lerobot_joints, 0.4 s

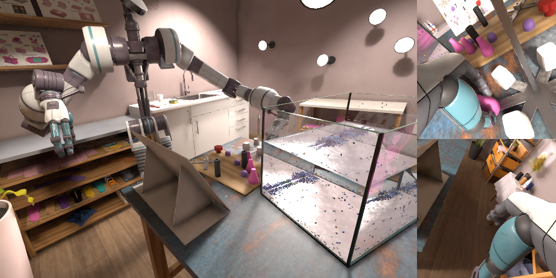R joints -3 44 13 140 38 -87 25, 443 -365 249, 0 0 -100, 100 0 0, 119, tips 21 -14 152, 30 130 154, 6 130 155. L joints 22 55 -14 75 94 -73 -83, 559 544 33, 2 0 -100, -35 93 -1, 30, tips 21 -31 153, 30 -82 154, 6 -81 153. Torso joints 554. Camera 1262 -199 470, -84 42 -34, 47 88 -7
{"right_j1.pos": -2.7, "right_j2.pos": 44.2, "right_j3.pos": 13.5, "right_j4.pos": 140.0, "right_j5.pos": 38.1, "right_j6.pos": -86.8, "right_j7.pos": 25.3, "right_grip.pos": 100, "right_thumb_x.pos": 21.3, "right_thumb_y.pos": -13.6, "right_thumb_z.pos": 151.9, "right_index_x.pos": 29.9, "right_index_y.pos": 129.6, "right_index_z.pos": 153.6, "right_middle_x.pos": 5.7, "right_middle_y.pos": 130.3, "right_middle_z.pos": 154.5, "left_j1.pos": 21.9, "left_j2.pos": 54.6, "left_j3.pos": -13.8, "left_j4.pos": 74.7, "left_j5.pos": 93.7, "left_j6.pos": -73.1, "left_j7.pos": -82.7, "left_grip.pos": 25, "left_thumb_x.pos": 21.1, "left_thumb_y.pos": -31.3, "left_thumb_z.pos": 152.6, "left_index_x.pos": 30.0, "left_index_y.pos": -81.7, "left_index_z.pos": 153.9, "left_middle_x.pos": 5.8, "left_middle_y.pos": -81.1, "left_middle_z.pos": 153.5, "t1.pos": 553.8}

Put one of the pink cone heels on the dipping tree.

{"right_j1.pos": -2.1, "right_j2.pos": 44.4, "right_j3.pos": 13.8, "right_j4.pos": 140.5, "right_j5.pos": 38.3, "right_j6.pos": -87.2, "right_j7.pos": 25.6, "right_grip.pos": 100, "right_thumb_x.pos": 21.2, "right_thumb_y.pos": -13.5, "right_thumb_z.pos": 151.9, "right_index_x.pos": 30.0, "right_index_y.pos": 129.5, "right_index_z.pos": 153.6, "right_middle_x.pos": 5.7, "right_middle_y.pos": 130.2, "right_middle_z.pos": 154.5, "left_j1.pos": 21.4, "left_j2.pos": 55.4, "left_j3.pos": -13.1, "left_j4.pos": 76.4, "left_j5.pos": 94.2, "left_j6.pos": -73.4, "left_j7.pos": -81.5, "left_grip.pos": 12, "left_thumb_x.pos": 25.0, "left_thumb_y.pos": -65.2, "left_thumb_z.pos": 141.6, "left_index_x.pos": 29.0, "left_index_y.pos": -60.6, "left_index_z.pos": 147.9, "left_middle_x.pos": 5.8, "left_middle_y.pos": -70.1, "left_middle_z.pos": 150.5, "t1.pos": 551.7}
